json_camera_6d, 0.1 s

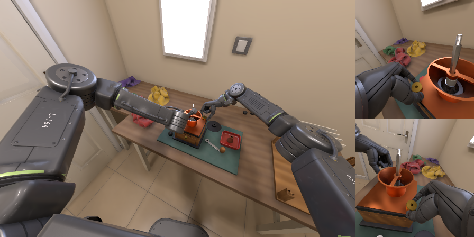R 146 -8 640, -30 87 40, -74 -47 48, 12, tips 12 21 104, 12 56 106, 6 36 62, -9 34 56, -18 33 50. L 4 27 604, 34 44 83, 64 54 -55, 13, tips 12 -21 105, 13 -57 106, 5 -36 62, -8 -34 55, -18 -33 50. Base. Camera 576, 0 -71 -70
{"right": {"position": [0.146, -0.008, 0.640], "rotation": [-0.603, 0.158, -0.782, -0.741, -0.473, 0.476], "gripper": 0.012, "thumb": [0.012, 0.021, 0.104], "index": [0.012, 0.056, 0.106], "middle": [0.006, 0.036, 0.062], "ring": [-0.009, 0.034, 0.056], "little": [-0.018, 0.033, 0.050]}, "left": {"position": [0.004, 0.027, 0.604], "rotation": [0.691, -0.716, 0.097, 0.639, 0.542, -0.547], "gripper": 0.013, "thumb": [0.012, -0.021, 0.105], "index": [0.013, -0.057, 0.106], "middle": [0.005, -0.036, 0.062], "ring": [-0.008, -0.034, 0.055], "little": [-0.018, -0.033, 0.050]}, "base": [0.000, 0.000, 0.000]}

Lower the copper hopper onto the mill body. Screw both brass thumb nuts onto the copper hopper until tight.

{"right": {"position": [0.146, -0.007, 0.640], "rotation": [-0.625, 0.145, -0.767, -0.720, -0.487, 0.495], "gripper": 0.000, "thumb": [0.014, 0.034, 0.101], "index": [0.015, 0.043, 0.101], "middle": [0.006, 0.036, 0.060], "ring": [-0.009, 0.034, 0.054], "little": [-0.017, 0.033, 0.048]}, "left": {"position": [0.003, 0.027, 0.603], "rotation": [0.711, -0.699, 0.084, 0.614, 0.557, -0.560], "gripper": 0.000, "thumb": [0.013, -0.031, 0.102], "index": [0.014, -0.049, 0.103], "middle": [0.005, -0.036, 0.060], "ring": [-0.008, -0.034, 0.053], "little": [-0.018, -0.033, 0.048]}, "base": [0.000, 0.000, 0.000]}
